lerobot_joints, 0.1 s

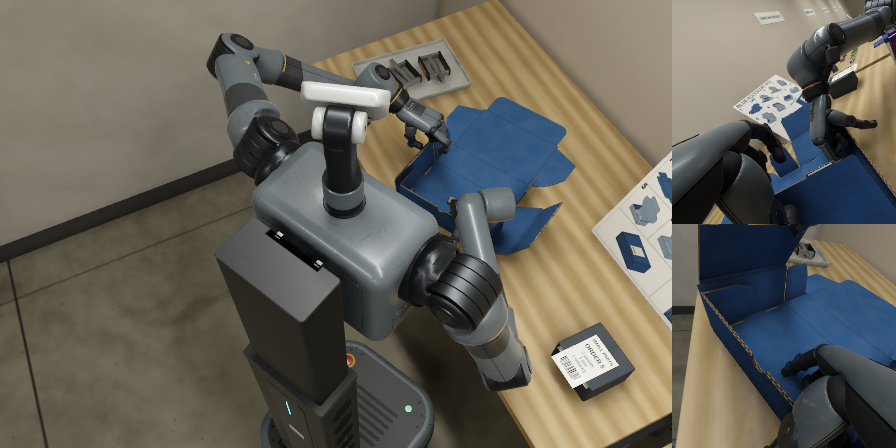R joints 6 23 -41 112 27 -74 28, 420 -23 828, -36 15 -92, 86 44 -26, 74, tips 16 -17 119, 29 103 124, 6 44 75, -13 40 67. L joints 54 74 -88 99 -14 31 73, 503 118 946, 6 -36 -93, -21 91 -37, 30, tips 17 -15 108, 27 -78 109, 6 -44 75, -13 -40 67. Torso joints 726. Base. Camera -396 -409 2219, 39 38 -84, 64 -76 -5
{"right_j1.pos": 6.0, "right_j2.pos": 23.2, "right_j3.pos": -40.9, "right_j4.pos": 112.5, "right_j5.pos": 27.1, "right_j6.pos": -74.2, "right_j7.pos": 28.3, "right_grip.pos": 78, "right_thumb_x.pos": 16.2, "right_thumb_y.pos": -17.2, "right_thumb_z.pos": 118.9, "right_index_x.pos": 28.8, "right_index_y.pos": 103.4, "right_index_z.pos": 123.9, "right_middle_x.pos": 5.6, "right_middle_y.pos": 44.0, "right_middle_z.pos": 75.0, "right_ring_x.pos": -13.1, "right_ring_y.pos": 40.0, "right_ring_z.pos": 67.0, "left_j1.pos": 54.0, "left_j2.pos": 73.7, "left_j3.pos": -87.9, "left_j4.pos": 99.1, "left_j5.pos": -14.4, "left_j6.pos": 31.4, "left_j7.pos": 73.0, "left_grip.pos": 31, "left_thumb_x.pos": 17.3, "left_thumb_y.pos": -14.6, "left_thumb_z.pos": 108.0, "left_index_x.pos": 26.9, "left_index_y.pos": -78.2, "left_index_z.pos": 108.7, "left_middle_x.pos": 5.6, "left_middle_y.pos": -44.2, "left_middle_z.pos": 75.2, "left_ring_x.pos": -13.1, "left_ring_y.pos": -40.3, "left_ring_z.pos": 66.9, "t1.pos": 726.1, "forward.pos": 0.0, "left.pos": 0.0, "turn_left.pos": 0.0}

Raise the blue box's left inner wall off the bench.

{"right_j1.pos": 7.4, "right_j2.pos": 22.6, "right_j3.pos": -41.6, "right_j4.pos": 109.4, "right_j5.pos": 28.6, "right_j6.pos": -77.0, "right_j7.pos": 28.5, "right_grip.pos": 62, "right_thumb_x.pos": 16.2, "right_thumb_y.pos": -16.6, "right_thumb_z.pos": 118.4, "right_index_x.pos": 27.9, "right_index_y.pos": 90.3, "right_index_z.pos": 126.7, "right_middle_x.pos": 5.6, "right_middle_y.pos": 44.1, "right_middle_z.pos": 75.0, "right_ring_x.pos": -13.1, "right_ring_y.pos": 40.0, "right_ring_z.pos": 67.1, "left_j1.pos": 47.5, "left_j2.pos": 67.8, "left_j3.pos": -82.4, "left_j4.pos": 98.1, "left_j5.pos": -9.8, "left_j6.pos": 28.4, "left_j7.pos": 67.0, "left_grip.pos": 31, "left_thumb_x.pos": 18.0, "left_thumb_y.pos": -15.3, "left_thumb_z.pos": 108.0, "left_index_x.pos": 26.7, "left_index_y.pos": -78.2, "left_index_z.pos": 108.4, "left_middle_x.pos": 5.6, "left_middle_y.pos": -44.2, "left_middle_z.pos": 75.3, "left_ring_x.pos": -13.1, "left_ring_y.pos": -40.3, "left_ring_z.pos": 66.6, "t1.pos": 725.0, "forward.pos": 0.0, "left.pos": 0.0, "turn_left.pos": 0.0}
